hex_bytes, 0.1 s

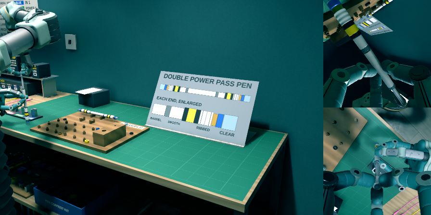R -564 236 1219, 0 100 1, -92 -1 38, 7, tips 0 -12 131, 10 5 131, -10 6 131. L -569 329 1212, 100 -1 1, -1 0 100, 5, tips 0 16 147, 5 -6 143, -6 -6 143. Base. Camera 446, 0 29 96, 100 0 0

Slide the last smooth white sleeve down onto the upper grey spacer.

8007FD87A800800800FFF800800800800800800800800800800800800800800800FFF800800800800800800800800800800800800
